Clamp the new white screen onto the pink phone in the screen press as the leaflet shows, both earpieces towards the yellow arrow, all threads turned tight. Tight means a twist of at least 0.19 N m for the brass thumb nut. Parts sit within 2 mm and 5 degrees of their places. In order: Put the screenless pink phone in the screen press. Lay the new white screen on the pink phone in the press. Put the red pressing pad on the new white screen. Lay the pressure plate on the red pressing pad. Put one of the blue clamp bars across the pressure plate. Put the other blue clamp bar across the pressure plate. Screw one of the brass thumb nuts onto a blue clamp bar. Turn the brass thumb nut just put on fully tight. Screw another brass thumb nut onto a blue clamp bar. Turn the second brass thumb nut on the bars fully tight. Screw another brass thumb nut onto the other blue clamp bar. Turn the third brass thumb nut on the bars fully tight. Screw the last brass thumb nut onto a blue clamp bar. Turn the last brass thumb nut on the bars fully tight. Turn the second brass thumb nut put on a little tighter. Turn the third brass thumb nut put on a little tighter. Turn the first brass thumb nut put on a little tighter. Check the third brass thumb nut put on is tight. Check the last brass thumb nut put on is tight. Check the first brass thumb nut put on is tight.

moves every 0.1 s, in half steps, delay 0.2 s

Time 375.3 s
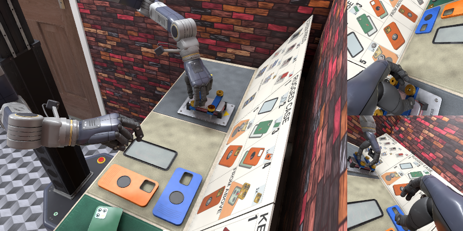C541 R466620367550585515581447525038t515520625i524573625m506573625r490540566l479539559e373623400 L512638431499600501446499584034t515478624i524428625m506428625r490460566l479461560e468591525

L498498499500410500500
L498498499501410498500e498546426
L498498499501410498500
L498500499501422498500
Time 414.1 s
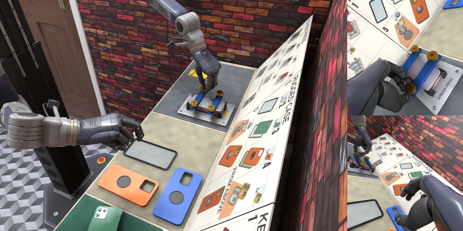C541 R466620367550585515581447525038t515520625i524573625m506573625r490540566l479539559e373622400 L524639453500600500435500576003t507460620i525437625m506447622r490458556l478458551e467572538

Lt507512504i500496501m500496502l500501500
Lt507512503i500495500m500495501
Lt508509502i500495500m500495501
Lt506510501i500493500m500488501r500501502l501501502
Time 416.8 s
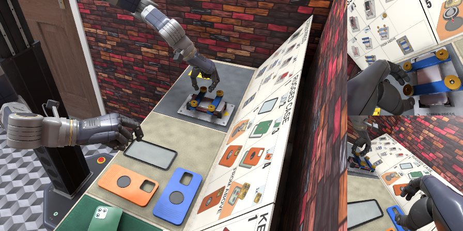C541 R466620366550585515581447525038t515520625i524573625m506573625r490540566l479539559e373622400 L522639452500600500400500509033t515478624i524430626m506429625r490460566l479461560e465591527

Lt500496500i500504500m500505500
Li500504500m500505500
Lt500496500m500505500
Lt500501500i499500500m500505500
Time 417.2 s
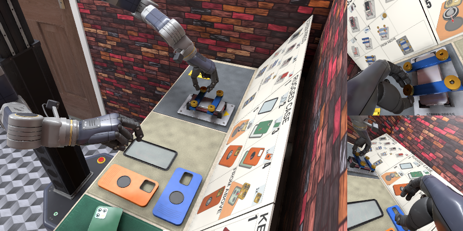C541 R466620367550585515581447525038t515520625i524573625m506573625r490540566l479539559e373622400 L522639452500600500400500509022t515473624i524437625m506436625r490460566l479461560e465591527

Li500499500m500503500
Lt501490498i499505499m500504498r500499499l500500499
Lt502477494i499511497m500510495r500500497l500500497
L496498499500512500500l501500497
L497498498500552500500t502477492i498511496m499511495r500500497
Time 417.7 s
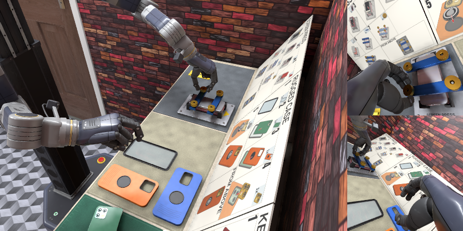C541 R466620366550585515581447525038t515520625i524573625m506573625r490540566l479539559e373622400 L522639452500600500400500509019t515473624i524438625m506439626r490460565l479461559e465591527

L495500497499586502500t502476491i498512495m499512494r500500497l501499497e501430554
L495500497499588502500t500472489i497514495m499513494
L493500495500580500500t498470487i497518493m500513493r500500497
L493498493498562499500t498470487i497520492r500500497l500500498
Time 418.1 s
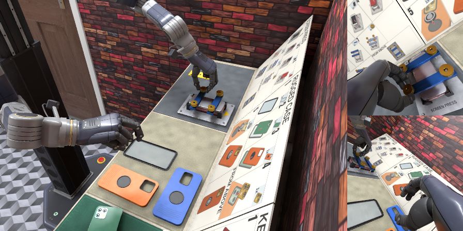C541 R466620367550585515581447525038t515520625i524573625m506573625r490540566l479539559e373623400 L522639453499600501413499549016t519470624i524436625m506441624r490460562l479461556e465579536

L491496491497530500500i497522492m500510495l500500498
Lt495470487m500509496r500499497l500500498
Li496521492l500499498
Le504496498
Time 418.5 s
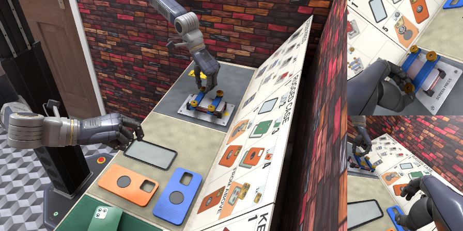C541 R466620367550585515581447525038t515520625i524573625m506573625r490540566l479539559e373623400 L523639453500600500435500576014t521469624i525436626m505444623r490460559l479460553e467571538

Lt494470487r499499499
L491496491500504500500
Lt493470487r499498499l500499499
hold
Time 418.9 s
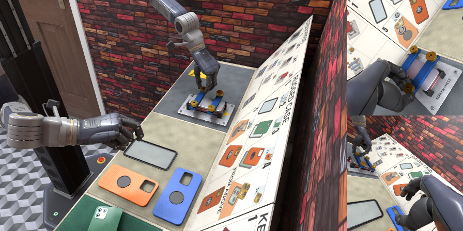C541 R466620367550585515581447525038t515520625i524573625m506573625r490540566l479539559e373622400 L523639453500600500435500576014t520469624i525436626m505444624r490459557l479459552e467571539

Lt496483494i498512496m501505497r500499500
Lt500498500i500501500m500501500r500501500l500501501
Lt501501500i500499500m500499500
Lt500502500i500497500m500498500r500501500
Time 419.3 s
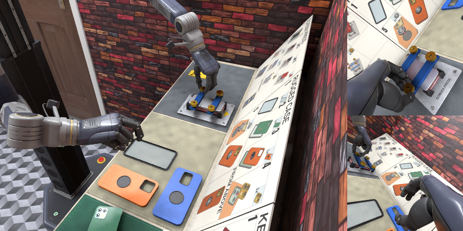C541 R466620367550585515581447525038t515520625i524573625m506573625r490540566l479539559e373622400 L523639453500600500435500576016t520470624i525435626m505443624r490458556l478459551e467570538

Lt500503499i500496499m500497499
Lt499506500i500493500m500491500r500501502l501500501
Lt497509500i499494500m501487500r500501504l501502503
Lt496505500m501486500l501501505
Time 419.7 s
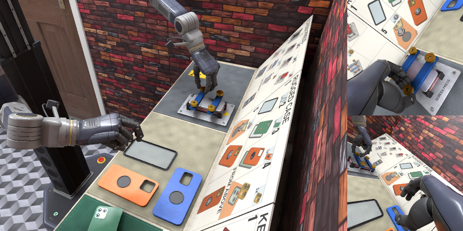C541 R466620366550585515581447525038t515520625i524573625m506573625r490540566l479539559e373622400 L522639452500600500436500577025t520474624i525431625m505437624r490459557l478459552e468570538

Lt496502500m501494500r500500506
Ll500500503
Lm501502501r500500504
Ll500500502
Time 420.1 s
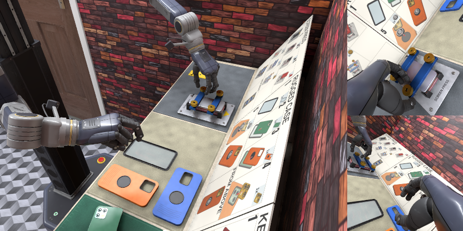C541 R466620367550585515581447525038t515520625i524573625m506573625r490540566l479539559e373622400 L522639452500600500436500577038t516479624i524427626m506426625r490460563l479461557e468571538

Lr500500502
Ll501500502
hold
L498488499
L498466499500498500500
L499454484500490500500
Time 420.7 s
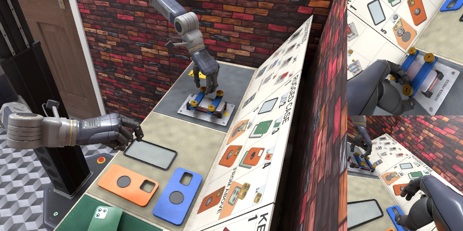C541 R466620367550585515581447525038t515520625i524573625m506573625r490540566l479539559e373622400 L522639452500600500436500577037t515479624i524427626m506427626r490460566l479461559e468570538

L504462456500472500500
L509474435500456500500
L510486434500446500500e549532434
L508494440501442498500e547532426
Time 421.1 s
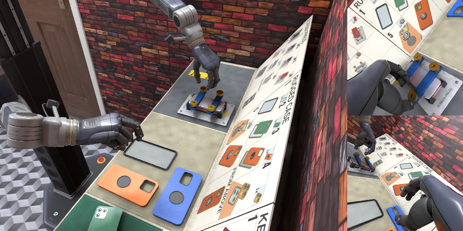C541 R466620367550585515581447525038t515520625i524573625m506573625r490540566l479539559e373622400 L523631446499600500426500567037t515479624i524427626m506427626r490460566l479461559e473571533

L508498442501440498500e545534414
L508508442501444498500e542532405
L506524439500452500500e535528400
L505534447500464500500
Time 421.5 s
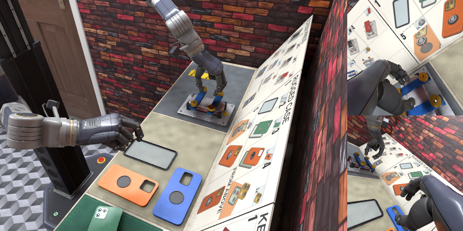C541 R466620366550585515581447525038t515520625i524573625m506573625r490540566l479539559e373623400 L525630434500600500406500534037t515479624i524427626m506427626r490460566l479461559e481577520

L502540472
L499534494
L498518503
hold
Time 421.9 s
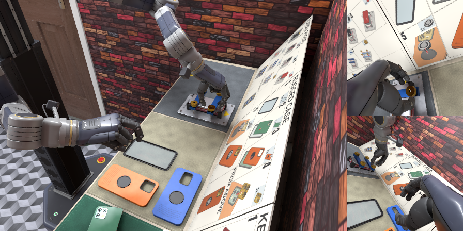C541 R466620366550585515581447525038t515520625i524573625m506573625r490540566l479539559e373622400 L527638424499600500400499509037t515479624i524427626m506427626r490460566l479461559e485583504

hold
hold
Lt500496501i500506500m500506500
hold
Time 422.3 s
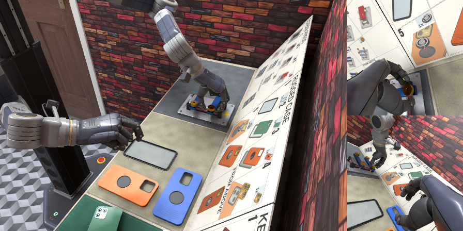C541 R466620366550585515581447525038t515520625i524573625m506573625r490540566l479539559e373622400 L527639424500600500400500509037t515479624i524427626m506427626r490460566l479461559e485584504

Lt500496500i500506500m500506500
Lt500494500i500506500m500506500
Lt500494500i500506500m500506500
Li500506500m500506500
